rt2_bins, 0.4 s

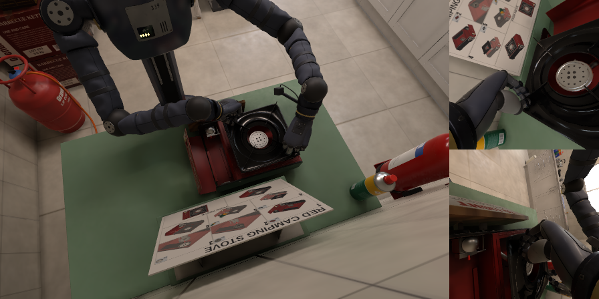R 444 147 138, 31 25 -92, -62 78 0, 0, tips 15 40 124, 23 53 125, 6 53 125, -10 43 56, -22 42 51. L 621 285 139, 14 10 -99, -61 79 0, 0, tips 15 -38 124, 23 -51 125, 6 -51 125, -10 -43 55, -22 -42 51. Base. Camera 821 -62 902, -35 16 -92, 41 91 1

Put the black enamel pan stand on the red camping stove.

0 128 129 127 128 128 128 255 128 128 128 128 129 129 128 127 128 128 128 128 128 128 128 128 129 128 128 128 128 254 128 128 128 128 128 128 128 128 128 128 128 128 128 128 128 128 128 128
